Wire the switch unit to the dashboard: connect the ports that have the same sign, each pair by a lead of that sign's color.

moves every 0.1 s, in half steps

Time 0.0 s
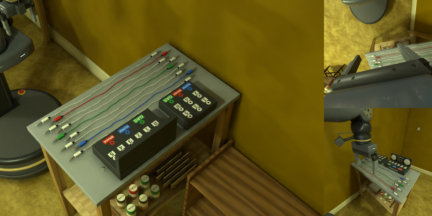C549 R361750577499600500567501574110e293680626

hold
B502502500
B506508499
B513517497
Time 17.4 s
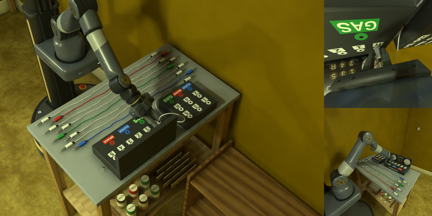C549 R500818508566567467545500589023e425724582

R460456521500500500504
R451448529504502499500
R453448535510508499500
R462452541518516499500
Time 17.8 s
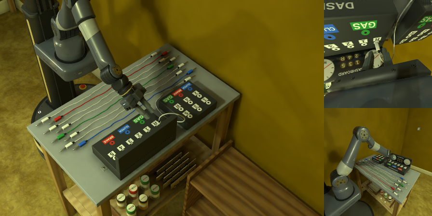C549 R491808514566568467547497588027e417715590

R476458547528522498500
R490468551537526499500
R501476554543530499500
R512484554544534497500
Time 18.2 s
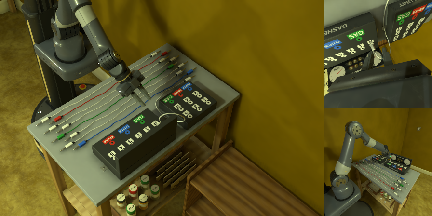C549 R488800525561575473563476574027e413709599

R522490556545534496500
R528494556545534496500
R529498552544534497500
R531498551544534497500
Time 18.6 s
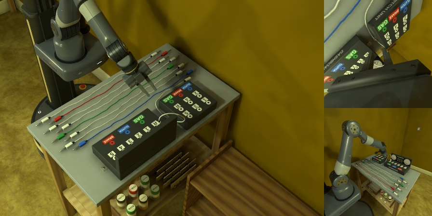C549 R494799537557581483578455544027e415708603

R532500552547534497500
R532500552545534496500
R532500552545534496500
R531498551545534496500
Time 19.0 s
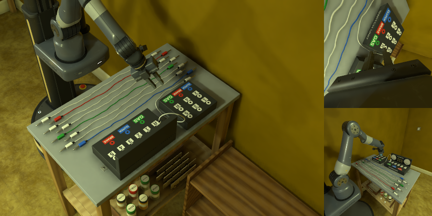C549 R501799548556583497583445505027e418708604

R532500552545534496500
R532500552544534497500
R531500553544534497500
R531498551544532497500
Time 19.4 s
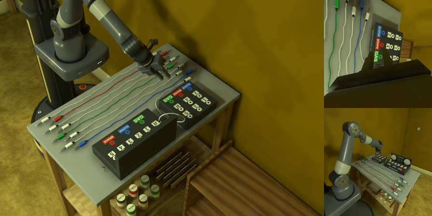C549 R508799559558581509578448465027e421709604

R531500551544532497500
R531502551544534497500
R531502551545534496500
R529506549544532495500
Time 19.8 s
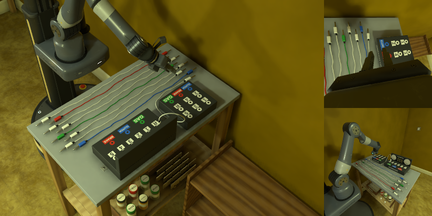C549 R515800570563575520564464432027e424710605

R529514546543532496500
R529524546544534497500
R528532542541532497500
R528548539535528497500
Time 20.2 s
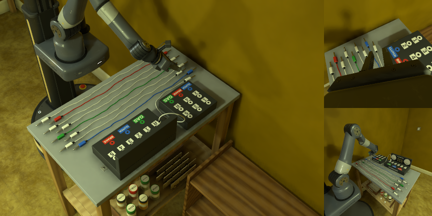C549 R522805580571566526543489410027e429713605

R524556529526520498500
R516550520514510498500
R507532510504504499500
R500514503
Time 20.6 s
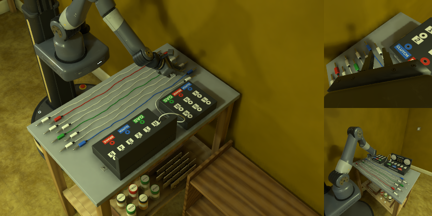C549 R526815585574562527534500406027e435717602

R499504501500500500500
hold
hold
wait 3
R497496497
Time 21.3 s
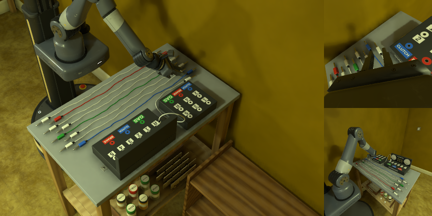C549 R526816585574562527534500406027e436718602

hold
R497498500
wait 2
R506510503
R518530511500498500500
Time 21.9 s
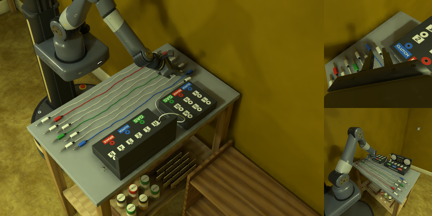C549 R526816585574562527534500406027e436718602

R525546515500496500500
R528550515500496500500
R525544512
R519538512
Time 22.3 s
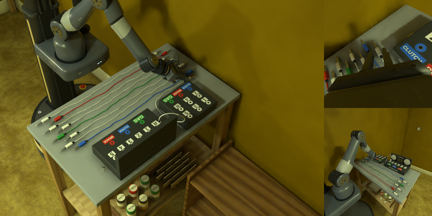C549 R533827588573562529536500407027e444725600

R514530509
R510522505
R504510502
hold
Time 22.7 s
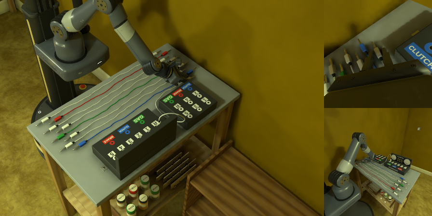C549 R535832589573562528536500407027e448729599

R501504501
R501504501500498500473
hold
R500504500500500500500
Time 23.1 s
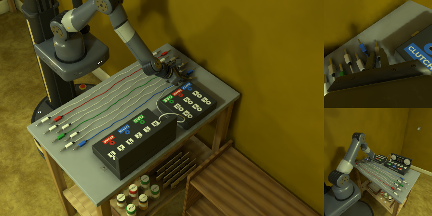C549 R535832589573561529537500407014e448729599

hold
R499504501
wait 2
R493472501499498501500
R487438498493494504500
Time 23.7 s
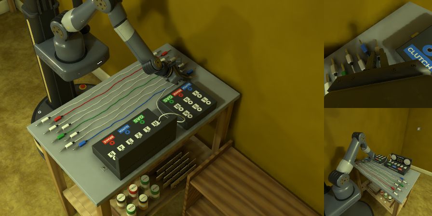C549 R535828589573562529538499407013e447728600

R485412495480484508500
R483410494467474512500
R483420491458468514500
R486430488457466515500
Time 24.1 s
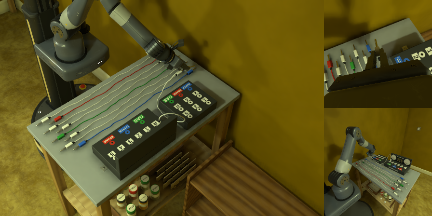C549 R532810587561575525556481419013e437717606

R486438483460468515500
R485442475460468515500
R486448470461468514500
R487452466461470514500
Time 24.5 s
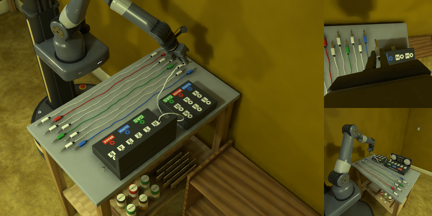C549 R530800582549586516574469440013e433713610

R487460457461470514500
R488462449458468514500
R488470443458468514500
R489478442460470515500
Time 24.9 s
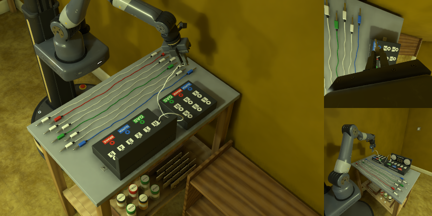C549 R527791570536593496590464474013e434713611

R490486439460468515500
R491492437458468514500
R491496435457468515500
R493498433457466515500
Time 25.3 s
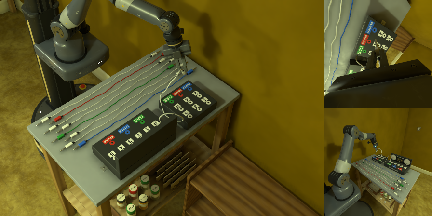C549 R526790556529593475596472507013e436715610

R491500432457466515500
R490500436458468514500
R491504437460470513500
R491510440463472513500
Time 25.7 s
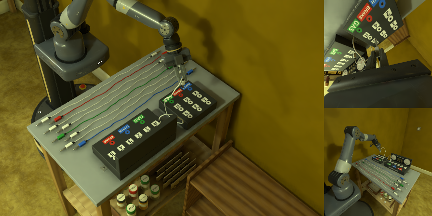C549 R524791542527585455593489536013e437716608

R492524447470476509500
R494536459479484506500
R495542472487490504500
R496544481494496503500
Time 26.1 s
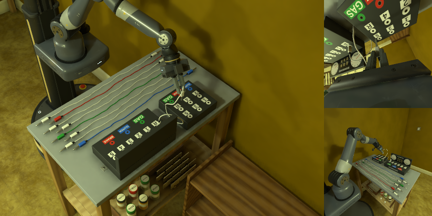C549 R524799534529579446588500547013e439719605

R496538490
R497528497
R496514501499500499500
hold
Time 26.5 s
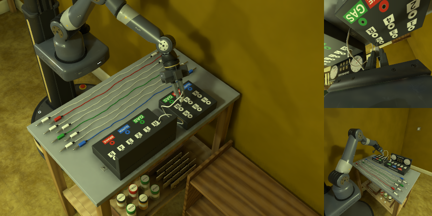C549 R523804533529579446588500547013e441721604

hold
hold
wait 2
R500506497
R502516496
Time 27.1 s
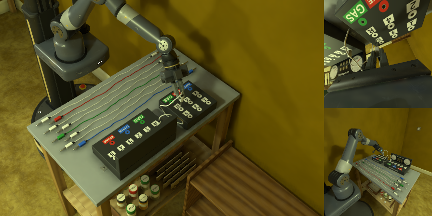C549 R524805533529579446588500547013e441721604

R500524497
R500524500
R499522501
R497516500
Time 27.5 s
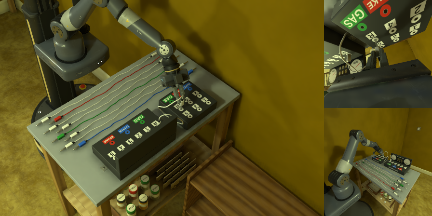C549 R524810532529579445588500547013e443723603

R497508503
hold
hold
hold
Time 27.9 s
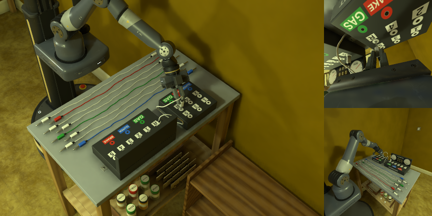C549 R524812532529578445588500547013e443723602

R499508501
R499518501
R497524503
R497528500
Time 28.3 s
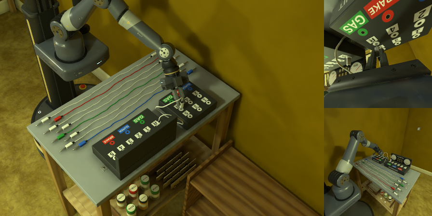C549 R524814533530578445588500547013e444724602

R497530500
R497536500
R497538500
R497536500
